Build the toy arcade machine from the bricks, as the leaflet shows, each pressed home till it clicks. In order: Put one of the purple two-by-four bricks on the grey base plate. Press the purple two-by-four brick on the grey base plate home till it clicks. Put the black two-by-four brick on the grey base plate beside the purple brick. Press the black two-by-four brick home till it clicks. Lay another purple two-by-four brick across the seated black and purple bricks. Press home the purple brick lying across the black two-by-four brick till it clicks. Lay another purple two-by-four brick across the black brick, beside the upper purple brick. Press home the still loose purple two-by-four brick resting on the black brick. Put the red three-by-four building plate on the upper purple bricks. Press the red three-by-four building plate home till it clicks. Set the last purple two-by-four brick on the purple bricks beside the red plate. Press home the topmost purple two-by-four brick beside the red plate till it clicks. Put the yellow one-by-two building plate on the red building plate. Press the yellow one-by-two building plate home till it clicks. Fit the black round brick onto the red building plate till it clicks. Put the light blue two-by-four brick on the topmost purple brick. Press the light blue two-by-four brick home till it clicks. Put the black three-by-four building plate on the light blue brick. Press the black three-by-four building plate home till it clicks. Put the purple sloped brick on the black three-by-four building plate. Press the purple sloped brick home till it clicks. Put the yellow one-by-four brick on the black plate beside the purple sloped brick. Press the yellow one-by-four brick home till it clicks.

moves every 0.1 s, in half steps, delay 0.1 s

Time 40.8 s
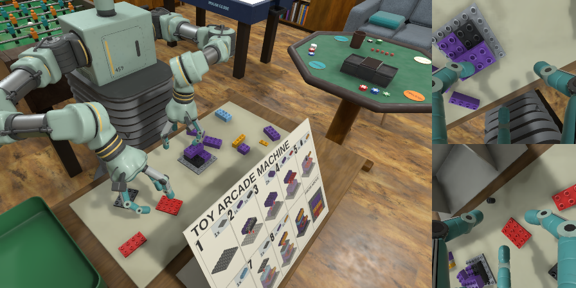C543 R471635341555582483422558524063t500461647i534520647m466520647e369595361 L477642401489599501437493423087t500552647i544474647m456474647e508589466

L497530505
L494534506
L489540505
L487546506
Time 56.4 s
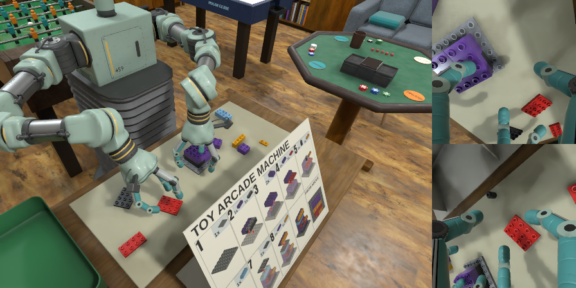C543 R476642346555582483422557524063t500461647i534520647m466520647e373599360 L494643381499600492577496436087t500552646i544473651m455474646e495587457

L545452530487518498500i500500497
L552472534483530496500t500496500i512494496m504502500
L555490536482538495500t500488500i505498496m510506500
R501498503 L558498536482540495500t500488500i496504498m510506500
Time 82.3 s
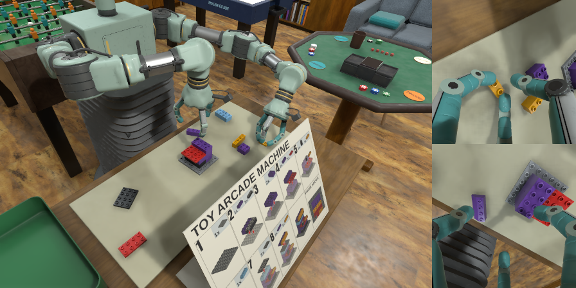C543 R492632409499599510435507425084t500450646i543525647m457525646e425578379 L551655417465580451454440435025t500519645i519490646m480490646e533607506

R500506406505532477500t500512500i490494500m510494500 L482426495
R499508401507536476500t500511500i490494500m510494500 L456418480501502498500
R499508401507536476500t500511500i490494500m510494500 L425428465
R500508402507536476500t500511500i489494500m510494500 L399450453501504498500
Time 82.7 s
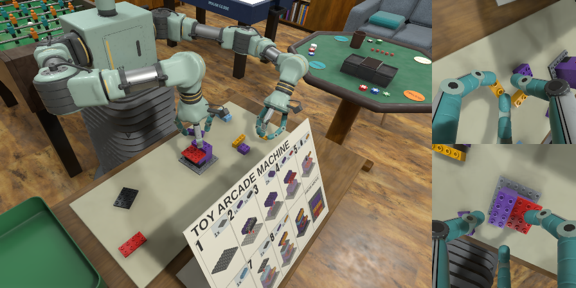C543 R493634395512599512424517437057t500464646i532518647m468518646e417582373 L549645416465580451454440435025t500519645i519490646m480490646e534602507

R501508400507536476500t500502500i497498499m503498499 L388466445
R503508401507536476500t500504499i494497498m506497498 L384474443
R501508400507536476500t500500501i499500500m501500500 L384476443500502500500
R502508403505534474500t500504499i495497499m504498499 L384476443e477502444
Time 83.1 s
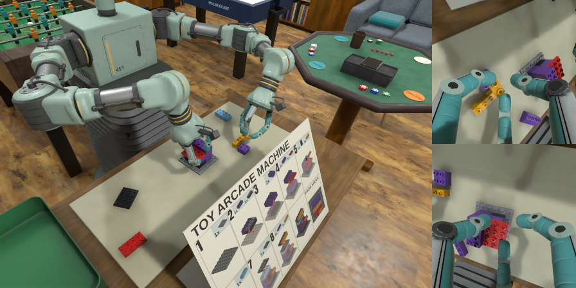C543 R494636377529595513416531456038t500472646i523513646m477514646e407589367 L531638406465581452452441435025t500519645i519490646m480490646e533599503

R502508403505536474500t500503499m503498499 L384476443500504500500
R501508405505536474500t500501500i501500501m499500501 L384478443
R502506406507536476500t500503500i498499500m502498500 L386476444500504500500
R502508406507536476500t500500501i501501501m499500501 L387478447
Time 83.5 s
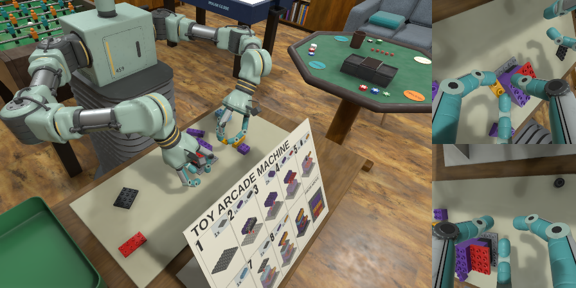C543 R495637359545589508414545476031t500476646i520511645m480512645e399596364 L511635396465581453451441436025t500519645i519490646m480490646e528598493

R502508406507534476500t500501500i497498500m502499500 L392486450500502500500
R503510408505534477500t500499501i501501501m499501501 L417506462
R503512416504530479500 L449528476
R504518436502520487500 L479530491
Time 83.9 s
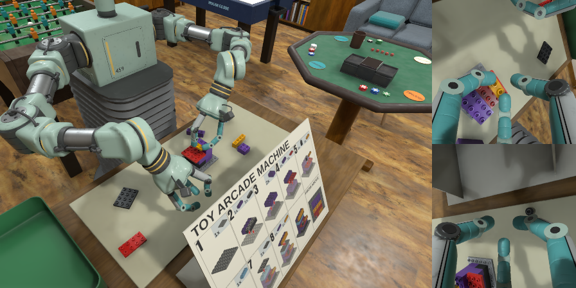C543 R496639340559580500420559499030t500476647i520511646m480512646e395603363 L491633385464581454450442436025t500519645i519491646m480490646e521597481

R503520459500510493500 L494522501
R502516482 L498508503
hold
L498498503
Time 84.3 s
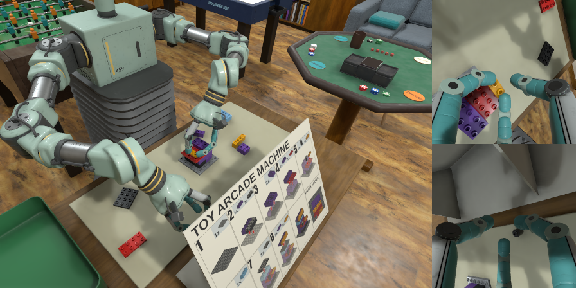C543 R497643332563578497422563504032t500476647i520512647m479512646e396606363 L490637384464581453450441436025t500519645i519491646m480490646e521599481

hold
hold
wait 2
R501496506 L501498506
R503496507 L503498507
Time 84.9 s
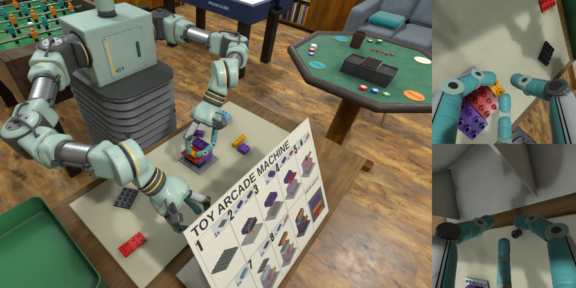C543 R497643332563578497422563504032t500476647i520512647m479512646e396606363 L489637384464581454450441436025t500519645i519491646m480490646e521600481

hold
hold
hold
hold
L499508502501502498500
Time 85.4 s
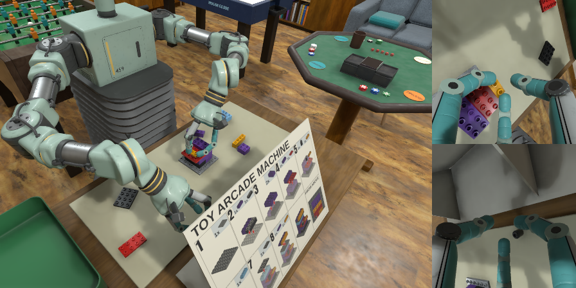C543 R498643332563578497422563504032t500476647i520512647m479512646e396606363 L490637385464581454450441436025t500519645i519491646m480490646e522600482

L498518503
L498522503503502499500
L499516504
L501510503
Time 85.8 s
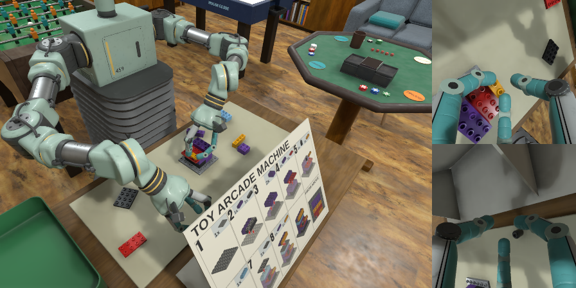C543 R498643332563578497422563504032t500476647i520512647m479512646e396606363 L490641385464582455449442436025t500519645i519491646m480490646e521601481

L501506503
hold
hold
Lm505501499
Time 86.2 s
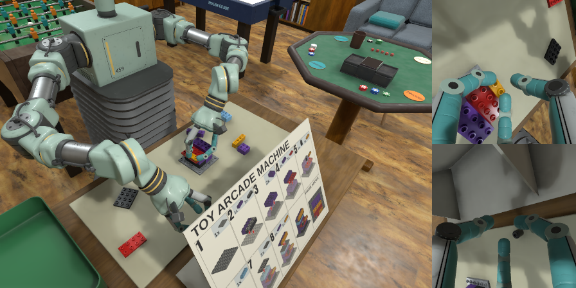C543 R498643333563578497422563504032t500476647i520512647m479512646e396606363 L490642385464582455449442436025t500519645i519491646m480491646e521602481

hold
L498502503
L498506503
L498510503
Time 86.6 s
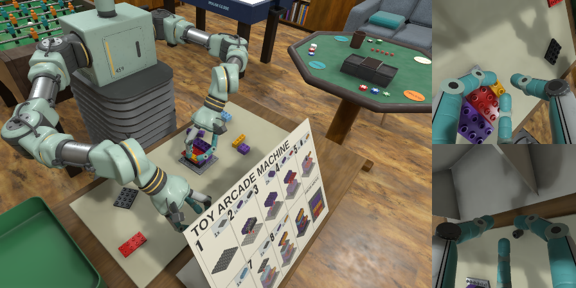C543 R498643332563578497422563504032t500476647i520512647m479512646e396606363 L490642385464582455449442436025t500519645i519491646m480491646e521602481

L499514504
L499514502
L499510502
hold
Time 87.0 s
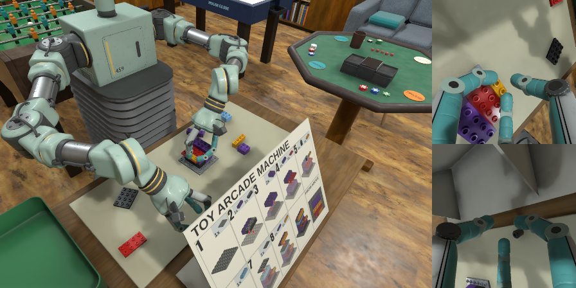C543 R498643333563578497422563504032t500476647i520512647m479512646e396606363 L490643385464582455449442436024t500519645i520493645m480494645e521603481

hold
L497496501t500501500i496498500m503498500
L496486499t500505501i500496501m499496501
L496484499t500509501i505493501m495493501
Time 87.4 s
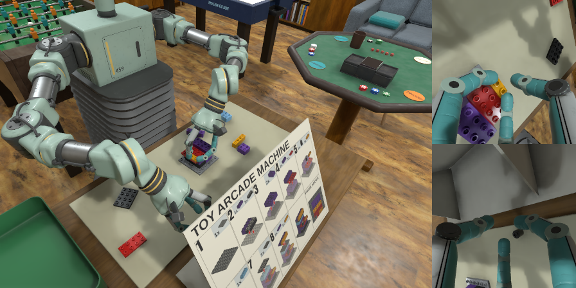C543 R498643333563578497422563504032t500476647i520512647m479512646e396606363 L490643385464582455449442436024t500519645i519493645m480493645e521603481

L496486502498500499500t500509501i506493501m494493501
hold
hold
L501496503
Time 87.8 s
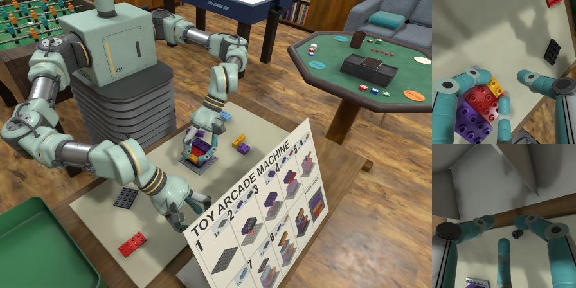C543 R497643332563578497422563504032t500476647i520512647m479512646e396606363 L489642385464582455449442436042t500529646i525486646m475486646e521601481

L501494503501502498500
L499484502505506496500
L499470502509512489500
L496462502514520486500
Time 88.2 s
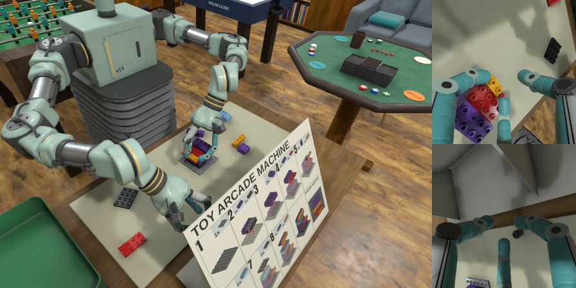C543 R498643332563578497422563504032t500476647i520512647m479512646e396606363 L490640384465584458446445436042t500529646i525485646m474486646e520598479

L494464506518526481500t500505500i504498500m496498500
L488472511522528478500t500513500i511494500m489493500
L482480517522530478500t500518500i516491500m485491500
L478490522522528478500t500513500
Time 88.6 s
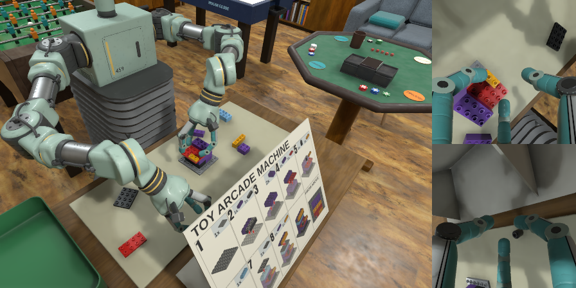C543 R497643332563578497422563504032t500476647i520512647m479512646e396606363 L488635386469591472432458440058t500538647i532482647m468482647e515590473

L475496524522528478500
L475500524522528478500
L475502524522530478500
L477506523522530478500
